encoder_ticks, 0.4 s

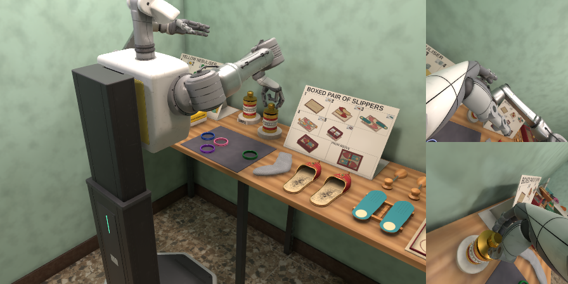R joints 97 15 -101 47 -100 90 -63, 735 -32 160, 0 -1 -100, 40 -92 1, 38, tips 14 24 134, 26 78 135, 7 78 135, -11 43 71. L joints 28 57 20 127 -99 68 -82, 508 213 514, 25 -96 -16, -95 -27 13, 104, tips 9 10 133, 25 -112 135, 6 -113 135, -11 -113 131. Torso joints 745. Base. Camera -659 -992 857, 63 61 -47, 69 -72 -1
3150,2223,896,2583,914,3070,1333,38,14,24,134,26,78,135,7,78,135,-11,43,71,2371,2697,2273,3489,925,2821,1113,104,9,10,133,25,-112,135,6,-113,135,-11,-113,131,745,0,0,2048

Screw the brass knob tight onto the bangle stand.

3169,2397,874,2876,801,2733,1001,38,14,24,134,26,78,135,7,78,135,-11,43,71,2369,2696,2273,3489,925,2820,1111,104,9,10,133,25,-112,135,6,-113,135,-11,-113,131,746,0,0,2048
